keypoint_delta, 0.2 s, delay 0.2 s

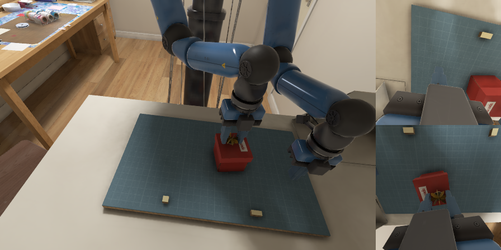R 150 402 334, 0 100 -1, -100 0 -7, 36. L 329 458 257, 0 100 0, -99 0 10, 0. Base. Camera 537, 5 73 68, 100 -6 0

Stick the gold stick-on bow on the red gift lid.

R500508500492499500508499501 L499501500 B500500500
